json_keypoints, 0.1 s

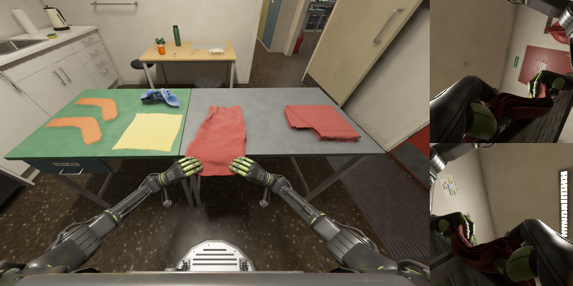R 445 -79 790, 54 84 -9, -37 33 87, 0, tips 15 42 122, 21 57 126, 4 56 125, -13 51 122, -28 53 110. L 444 69 791, 53 -84 -10, 37 33 -87, 2, tips 16 -39 123, 22 -56 125, 4 -56 125, -12 -52 122, -28 -53 109. Base. Head 0 48. Camera 101 0 1328, 67 0 -74, 0 -100 0
{"right": {"points": [380.0, -179.3, 801.1, 448.2, -82.0, 781.3, 440.9, -75.4, 798.7], "thumb": [15.5, 42.1, 122.4], "index": [21.3, 56.5, 125.8], "middle": [4.3, 55.5, 124.6], "ring": [-12.7, 50.9, 121.8], "little": [-27.8, 52.7, 109.5]}, "left": {"points": [380.3, 170.7, 802.8, 447.5, 73.0, 781.3, 439.5, 65.7, 800.3], "thumb": [15.9, -39.3, 122.9], "index": [21.9, -56.3, 125.3], "middle": [4.1, -56.1, 125.0], "ring": [-12.3, -52.1, 121.9], "little": [-27.8, -52.9, 109.1]}, "base": [0.0, 0.0, 0.000], "head": [0.000, 0.836]}

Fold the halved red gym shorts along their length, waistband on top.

{"right": {"points": [371.2, -180.3, 818.9, 435.3, -82.0, 792.0, 430.3, -75.8, 810.4], "thumb": [17.4, 58.7, 115.4], "index": [20.3, 43.3, 120.4], "middle": [4.6, 51.2, 122.6], "ring": [-12.7, 50.6, 121.6], "little": [-27.6, 52.0, 109.5]}, "left": {"points": [372.1, 172.2, 819.9, 435.1, 73.3, 792.6, 429.9, 66.9, 811.2], "thumb": [17.0, -57.1, 115.5], "index": [20.3, -44.0, 120.7], "middle": [4.2, -50.2, 122.5], "ring": [-12.2, -50.5, 121.7], "little": [-27.8, -52.8, 109.1]}}
